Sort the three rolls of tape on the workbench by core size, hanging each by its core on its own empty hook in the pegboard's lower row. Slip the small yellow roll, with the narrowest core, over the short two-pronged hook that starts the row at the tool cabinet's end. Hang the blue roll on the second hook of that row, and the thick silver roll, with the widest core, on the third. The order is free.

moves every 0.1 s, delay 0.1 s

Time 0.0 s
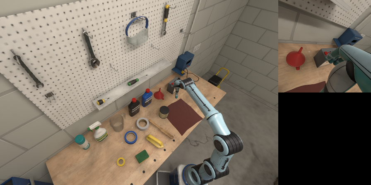C550 R589724444500600500507500600114t518487647i525624648m505625649r485625645l467623622e621672309

hold
Rt500498500i500503499m500501500
Rt500490496i500512494m500507496r500503498l500501499
Rt499480490i500521488m500515491r500512493l499507496
Rt502475483i500525480m500523483r500522485l498516488
Rt503480484i500521482m500522482r500523483l498521483
Rt501488488i500511487r500514488l498519482
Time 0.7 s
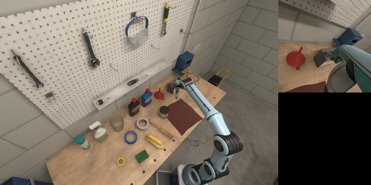C550 R589724444500600500507500600114t519464634i525647636m505644636r485642634l466633616e621672309

Rt497495494i500505493m500507493r500507493
Rt498498497r500505495
Rt499500499i500498501m500500501r500502499
R496500496500498500500t500504503i500494506m500496505r500495505l502495506
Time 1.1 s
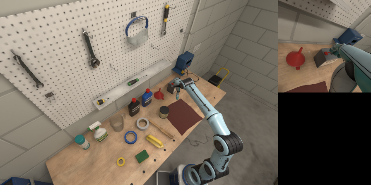C550 R589724444500600500507500600114t518457625i525654626m505654626r485654623l464646603e621672309

R489500491500496500500t500507508i500491509m500492508r500490509l502492509
R477500482500492500500t500510510i500489510m500489509r500488510l502490510
R466500474500488500500t500511508i500489509m500489509r500489509l501490508
R457500466500485500500t500511507i500489508m500489508r500489508l500495504
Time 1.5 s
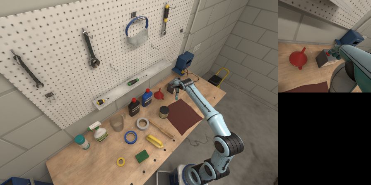C550 R584724440500600500501500600114t518465634i525643636m505645636r485643633l467637612e622672305

R452499461500483500500t500509505i500494504m500489508r500495504l500496503
R448500458500481501500i500494504m500495504r500495503l500498502
R447500458499481501500t500503502i500496503m500496503
R446500458499481501500t500503502
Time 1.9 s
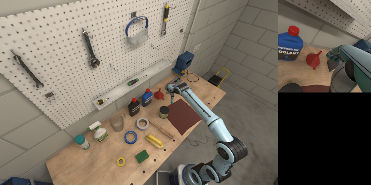C550 R565724425500600501477499597114t518476641i525633643m505634644r485634640l467631617e623671298

R446500458499481500500i500497501m500497501
R447502457499480501500t501509502i500492503m500495501
R447506458499480501500t500499499i500501500m500500499
R448512459499481501500t500502501i500501500m500501500
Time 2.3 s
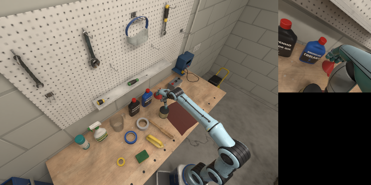C550 R546725411501600500455500589114t518483643i525628646m505630645r485633640l467630618e623671295

R449518460500482501500t500497499i500504498
R452527461499483501500t500499500m500501500
R455534463499484501500
R458542467499486501500
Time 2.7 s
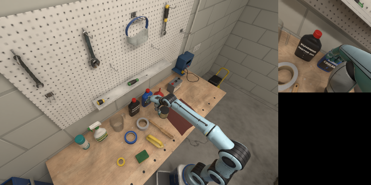C550 R529733397501600500437500578114t518480642i525632644m505632645r485633640l467630618e622671294

R462549471499488501500
R467551475499490501500
R473550478499491501500
R479542483500493501500
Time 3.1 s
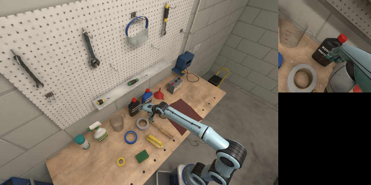C550 R517747389501600500428500570114t518479642i525632644m505632645r485633640l467630618e619672296

R485532487500495501500
R491520493500497500500
R496510496
hold
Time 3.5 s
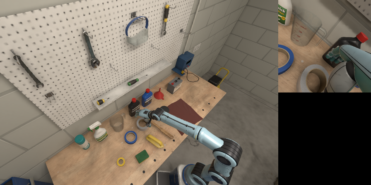C550 R512758385500600500424500565114t518479642i525632644m505632645r485633640l467630618e616673298

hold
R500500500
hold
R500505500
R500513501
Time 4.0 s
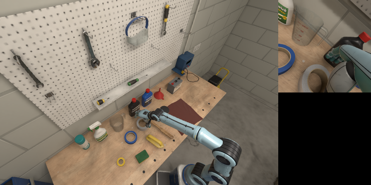C550 R512759385500600500424500565114t518479642i525632644m505632645r485633640l467630618e616673298

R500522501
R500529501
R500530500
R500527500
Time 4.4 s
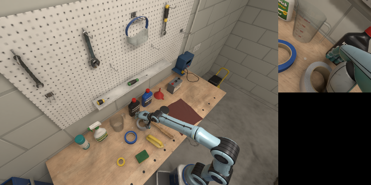C550 R512768385500600500424500565114t518479642i525632644m505632645r485633640l467630618e614674300

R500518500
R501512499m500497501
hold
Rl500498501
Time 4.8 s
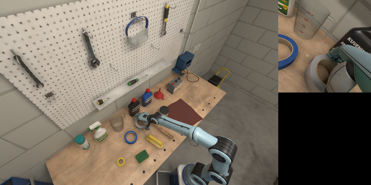C550 R512772385500600501424499565114t518479642i525634643m505634644r485633640l467630618e613674301

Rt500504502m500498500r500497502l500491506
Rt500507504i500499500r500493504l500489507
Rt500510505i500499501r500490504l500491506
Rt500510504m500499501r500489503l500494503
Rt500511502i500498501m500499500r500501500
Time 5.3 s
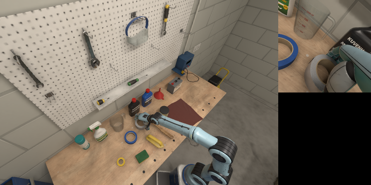C550 R512772385500600501424499565114t518487647i525635643m505635644r485626644l467618625e613674301

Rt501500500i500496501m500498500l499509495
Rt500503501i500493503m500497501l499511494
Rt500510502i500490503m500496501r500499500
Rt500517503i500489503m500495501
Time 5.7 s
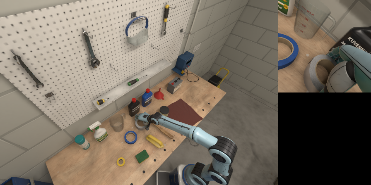C550 R512772385500600500424500565114t518495649i525629645m505631645r485627644l467622623e613674301

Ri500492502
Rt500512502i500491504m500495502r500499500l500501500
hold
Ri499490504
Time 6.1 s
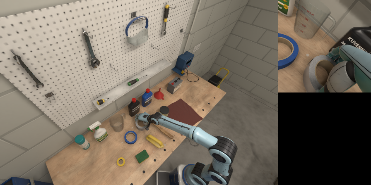C550 R512772385500600500424500565110t518500650i525628646m505628646r485625644l467623622e613674301

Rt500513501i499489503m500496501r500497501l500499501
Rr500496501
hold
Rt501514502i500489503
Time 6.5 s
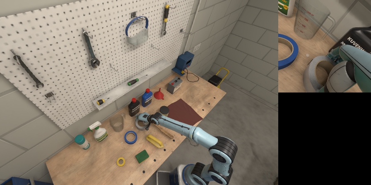C550 R512772385500600501424499565109t518499650i525626646m505627646r485621645l467620624e613674301

hold
R500495500500500500500
R500487500
R501473501502499501500
R502458502504498502500
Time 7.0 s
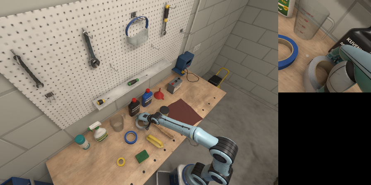C550 R512768385499600501424499565110t518499650i525626646m505627647r485621645l467620624e615674300

R505447503507497503500
R508440505508497503500
R511437508510496504500
R513437511511496505500
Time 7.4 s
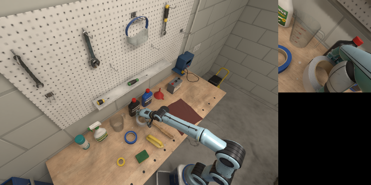C550 R515746388495599512421489561110t518499650i525626646m505627647r485621645l467620624e621672294

R516438514513495506500
R519440516514495506500
R522442518515494507500
R524443520516494507500
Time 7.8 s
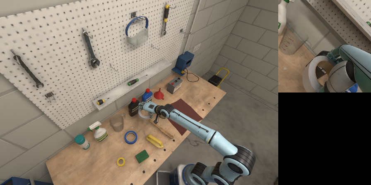C550 R521725394486595528419473552110t518499650i525626646m505627647r485621645l467620624e629672287

R526446523517494507500
R526447524517494507500
R528448525517494508500
R528449525518493508500
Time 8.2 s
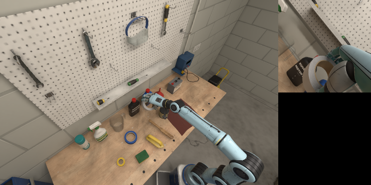C550 R529709402476587543418458540110t518499650i525626646m505627647r485621645l467620624e633672281

R528449526518493508500
R527449526518493508500
R527449527518494508500
R526449528519494508500
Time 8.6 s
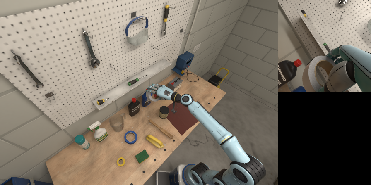C550 R539688413463572559421442520110t519499650i525626647m505627647r485621645l467620624e632674278

R525449529519494508500
R523450531518493508500
R522450532518493508500
R521451533518493508500t500516502i499491503m500498501r500501500
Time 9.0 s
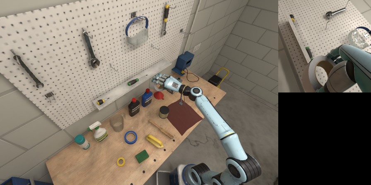C550 R547669424452554569426433500110t519499650i525626647m505627647r485621645l467620624e629675283

R520452534518494508500e491499533
R519452535518494509500e492499539
R517452537518494509500
R516453539518493509500i500488504m500497500r500499500
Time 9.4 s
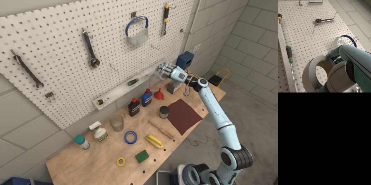C550 R553652437442533574433429479110t519500650i525628646m505628647r485622645l467620624e626675297

R514455537518494508500
R512460535516494507500
R509467528513496506500
R506476522510497505500
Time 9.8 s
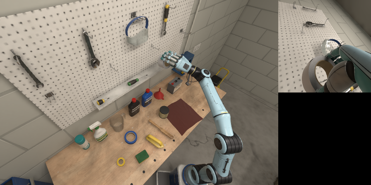C550 R557638448435517574440429463110t519499650i526628647m505627647r485621645l467620624e625677315

R504485513506498504500
R502492506
hold
hold
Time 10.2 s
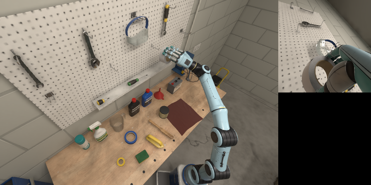C550 R558634451433511574443429458110t519499650i526628647m505627647r485621645l467620624e624678320

hold
R494500506501501500500
R489500512
R482501521502501501500
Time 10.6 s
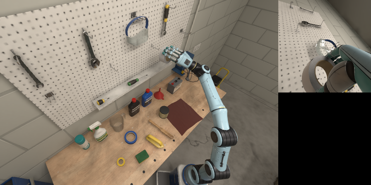C550 R556634453434510574442430458110t519499650i526628647m505627647r485621645l467620624e624679322

R478501525502501502500
R475501528502502502500
R474502529
R475501528502502501500
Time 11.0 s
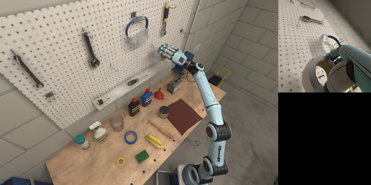C550 R548635462435508575443430458110t519499650i526628647m505627647r485621645l467620624e621682332

R475502527502502502500
R479505524503502502500
R483510519503501503500
R489514513503501503500t499517502i499489503m500499500r500501500
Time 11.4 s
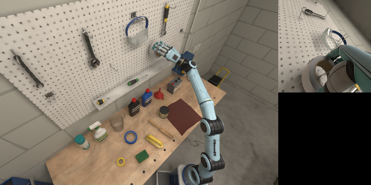C550 R540637472436505577443430457110t519499650i526628647m505627647r485621645l467620624e617686341

R493516507503501503500
R496516504
R498515502502500502500
hold
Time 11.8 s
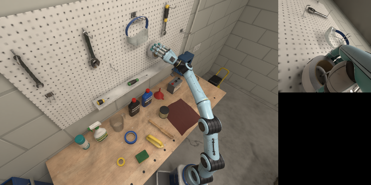C550 R538643474437501577445429456110t519500650i525628646m505628647r485622645l467620624e616688342

R500504500i499488503m500498500r500499500
hold
hold
hold
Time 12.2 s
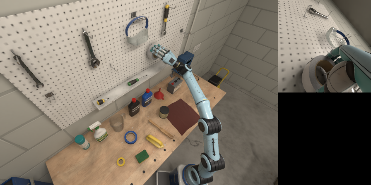C550 R538643474437500577445429455110t519500650i525627646m505628646r485622645l467620624e616688342

Rt500512501i499492502r500501500
Rt500504501i500497501m500499500r500501500l500501500
Rt500499500i500501500m500501500
hold
Rt500501500i500501499m500501499r500501500
Rt500501500m500502498r500502500l500501499
Rt500499500i500503498m500504498r500504500l500503499
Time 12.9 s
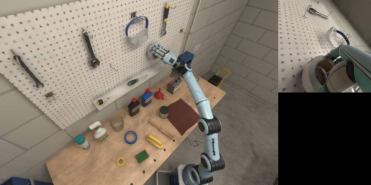C550 R538643474437500577445429455114t519497650i526629645m505629645r485623645l467621623e616688342

Rt499489496i500507496m500507496r500508496l500508495
Rt498478490i500509494m500509494r500512493l500512492
Rt499480491m500507496r500509494
Rt500489494i500502498m500503498r500506497
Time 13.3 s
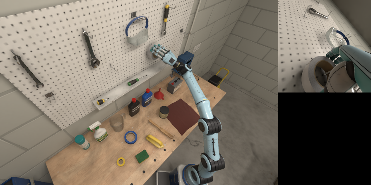C550 R538643474437500577445429455114t518482644i526637640m505638640r485633640l467631617e616688342

Ri499499501m500499501r500502499
Ri499498502
Ri500498502m499498502
Rm499498502
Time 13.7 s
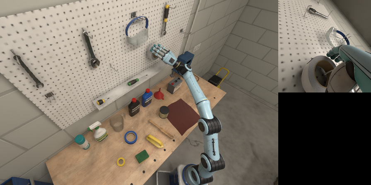C550 R538643474437500577445429455114t518476640i525637641m505638641r485637638l467634615e616688342

hold
hold
R506500493t500498499i500502499m500502499r500502498l500502498
R513500485i500502498
R523499474
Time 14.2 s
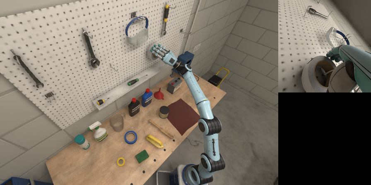C550 R540643472437500577445429455114t518475639i525637641m504638642r485638636l467635613e617687340

R529500467
R532502461499500499500
R530504456498500498500t500501501i500499501m500497502r500499501
R523510452495501497500t500505503i500496503m500494504r500496503l500497503
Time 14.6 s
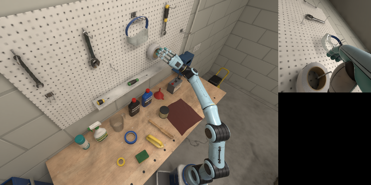C550 R552644457437501578445429456114t518474640i525637640m504637642r485638636l467636613e622682324

R513516449492502495500m500494504
R499524447488502493500i500495503m500496502r500496503l500496503
R488530448485502491500i500496503r500496503l500496503
R480533449484503490500
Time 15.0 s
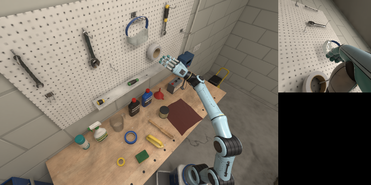C550 R551654438440517578438428468114t518479642i525632644m504632645r485633641l467631617e625678303

R477534451483503490500t500501501
R475535451483503490500t500501500i500498500m500499500
R474535452483503490500t500506501i500496501m500497500
R472536453483503489500t500501500i500500499m501500500
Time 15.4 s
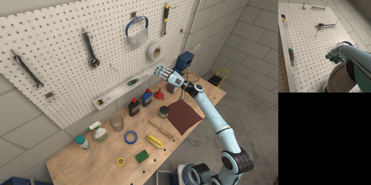C550 R542667422446539575429431485114t518483643i525628645m504630645r485632641l467630618e628677285

R471535455483503489500m500501500
R470536456483503490500t500497500i500502499
R468536457483503490500i500501500
R467536458483503491500
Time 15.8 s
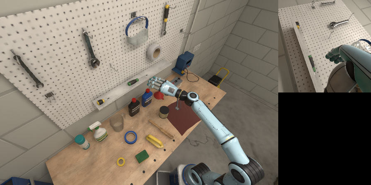C550 R531681406455560567421439502114t518480643i525631644m505631645r485632641l467630618e633676276

R466537460483502491500
R465537461483502491500
R464538462483503490500
R464537462484503490500
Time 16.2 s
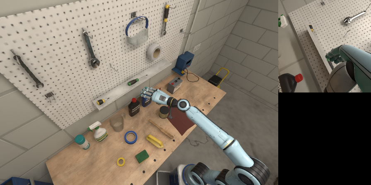C550 R519695392465577554415450516114t518480643i525631644m504631645r485632641l467630618e637673276

R464538462484503490500
R464538462483503491500
R463539462483503491500
R464539463483503491500
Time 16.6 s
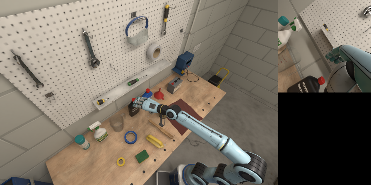C550 R508708380475588541411462527114t518480643i525631644m504631645r485632641l467630618e635671282

R464540463483503491500
R466542465484503491500
R467545467484503491500
R470550470485503492500
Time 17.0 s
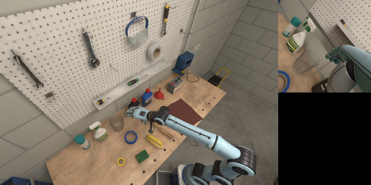C550 R496723366486596524409478536114t518480643i525631644m504631645r485632641l467630618e626671289

R473554473486503492500
R478557477487502493500
R481559482488502494500
R487557488490502495500
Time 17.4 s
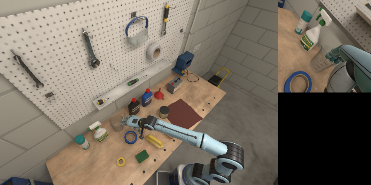C550 R488743357496600508409493542114t518480643i525631644m504631645r485632641l467630618e615672295

R491553492493501496500
R496542495495501498500
R498531498497501499500
R499517499
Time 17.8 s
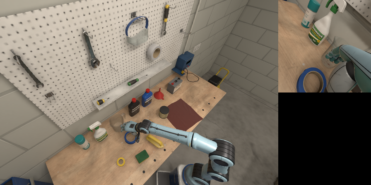C550 R486759355500600501410499543114t518480643i525631644m504631645r485632641l467630618e609673298

R500507500
hold
hold
R500509500
R500519500
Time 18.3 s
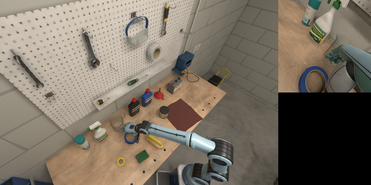C550 R486761355500600500410500544114t518480643i525631644m504631645r485632641l467630618e608674298

R500531500
R500536500
R500534500
R501528500
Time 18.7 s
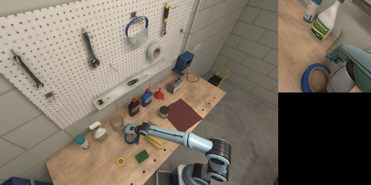C550 R485771355500600500410500544114t518480643i525631644m504631645r485632641l467630618e605675300

R500517500
R500507500
hold
Rt500502501m500498501r500498501l500499501
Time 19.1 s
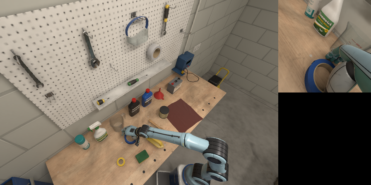C550 R486777355500600500410500544114t518480643i525631644m504631645r485632641l467630618e604676300

Rt500505503i500496503m500495503r500494503l500495503
Rt500508504i500493504m500492503r500491503l500492505
Rt500510504i500490504m500490503r500490502l500492505
Rt500511502i500489502m500489501r500490501l500492505
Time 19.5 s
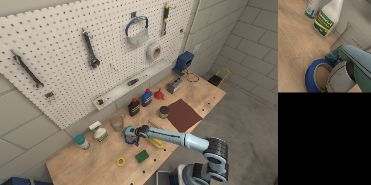C550 R486777355500600500410500544114t518486646i525626648m505625648r485624644l467623622e604676300

Rt500510501i500491501m500494501r500494500l500493504
Ri500494500m500495500r500495500l500498501
Rt500498500i500494500m500494500r500495500l500498501
Rt500505502i500491501m500492500r500492500l500496502
